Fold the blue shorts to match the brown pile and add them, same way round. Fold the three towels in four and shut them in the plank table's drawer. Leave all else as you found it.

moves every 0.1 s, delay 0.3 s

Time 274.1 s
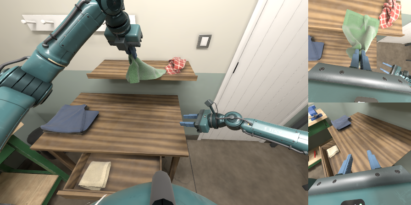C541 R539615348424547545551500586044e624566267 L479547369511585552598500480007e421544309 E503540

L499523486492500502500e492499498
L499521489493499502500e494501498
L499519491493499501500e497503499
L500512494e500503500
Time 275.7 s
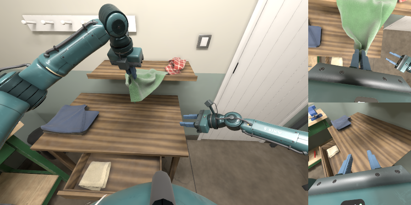C541 R539616348424547545551500586044e623566267 L478562360507593536598500480007e416545307 E503540

hold
hold
hold
hold
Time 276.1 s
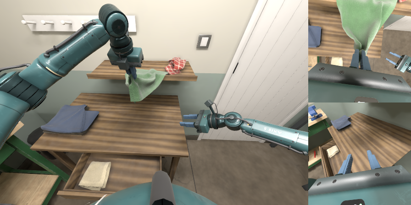C541 R539616348424547545551500586044e623566267 L478562360507593536598500480007e416545307 E503540

hold
hold
hold
hold
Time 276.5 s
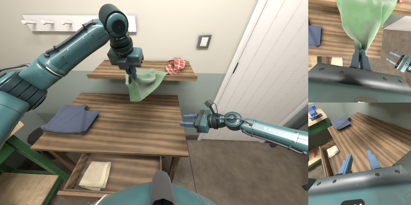C541 R539616348424547545551500586044e623566267 L478562360507593536598500480007e416545307 E503540

hold
hold
hold
L498495492498498500500e497493500
L497490484496495500500e496485498
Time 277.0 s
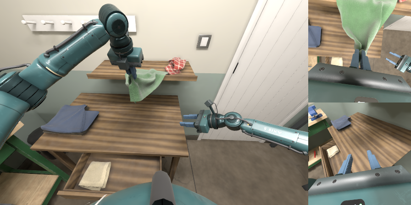C541 R539616348424547545551500586044e623566267 L478562360507593536598500480007e416545307 E503540

L496486480496493501500e494480497
L496486479495492501500e494478496
L496485478495492500500e493478495
L496487477494491500500e495479495
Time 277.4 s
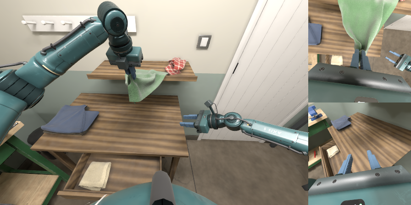C541 R539616348424547545551500586044e623566267 L477560356506594533599500484007e415540307 E503540

L496486478494491500500e495478494
L496487479494490501500e497477494
L496490483494490501500e499480495
L497493487494490500500e499482495
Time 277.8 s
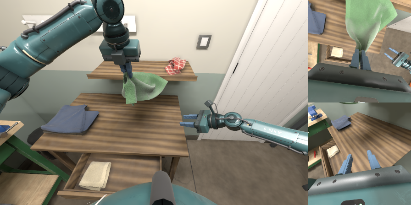C541 R539616348424547545551500586044e623566267 L476554347502596527600499496007e413531304 E503540

L497497493494489499500e499484495
L498499497495487499500e499486495
L498501500497487499500e499487495
L498502500498487499500e499487495
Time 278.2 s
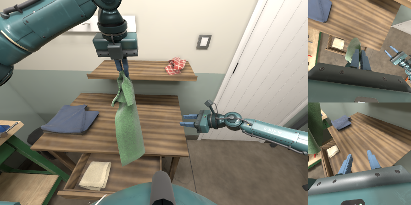C541 R539616348424547545551500586044e623566267 L474550340498598519599500511007e412523302 E503540

L497504501497486498500e498488494
L497505501497486498500e499490495
L498506502497486499500e500495498
L498506502497486499500e500499500
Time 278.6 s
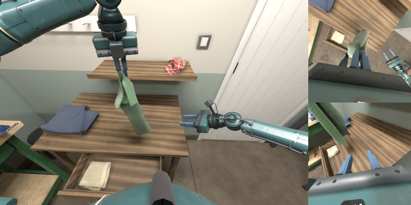C541 R539616348424547545551500586044e623566267 L473551340497599513596499529007e411518300 E503540

L498508502497485498500
L498508502498485498500
L499508502498485499500
L499508502497486499500
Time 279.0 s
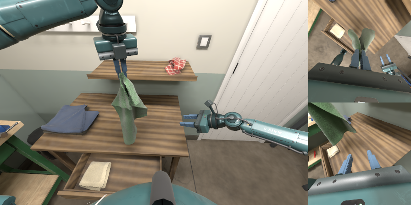C541 R539616348424547545551500586044e623566267 L472554341497600508588499548007e411517300 E503540

L499508503497486498500
L499508503497485498500
L500508502497485498500
L501507502498485499500
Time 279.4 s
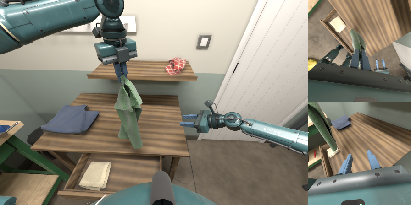C541 R539616348424547545551500586044e623566267 L472557342498600504576499565007e411519301 E503540

L500506503499485499500
L500506504500485500500
L500506504500486500500
L501506504500486500500
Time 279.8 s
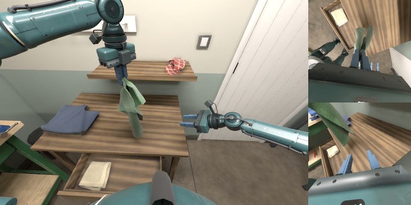C541 R539616348424547545551500586044e623566267 L472560343500600500560500580007e412520301 E503540

L500506504500486500500e501499500
L500506504500486500500e501499500
L500505504500486500500e501499500
L500506504500487500500
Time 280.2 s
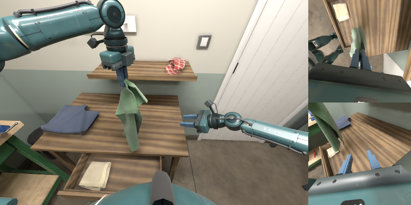C541 R539616348424547545551500586044e623566267 L472563344500600500542500591007e412521302 E503540

L501505504500487500500
L501505504500488500500
L500505504500488500500
L500505504500488500500
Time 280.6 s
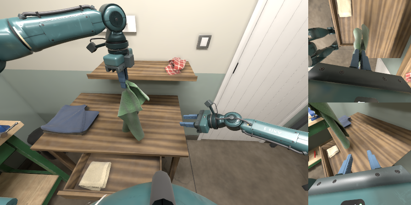C541 R539616348424547545551500586044e623566267 L472565346500600500524500597007e413521302 E503540

L500505504500489500500
L500504504501490500500
L500504504501490500500
L500504504500490500500
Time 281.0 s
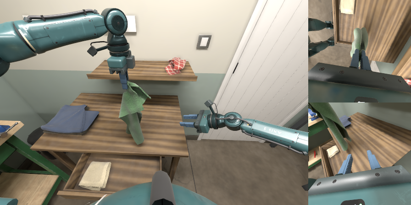C541 R539616348424547545551500586044e623566267 L472568348500600500507500600007e414522303 E503540

L500503504500491500500
L501503503500493500500
L501502501500496500500
hold
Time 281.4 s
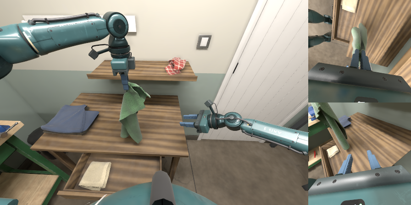C541 R539616348424547545551500586044e623566267 L472569350500600500493500600007e414522303 E503540

hold
hold
hold
hold
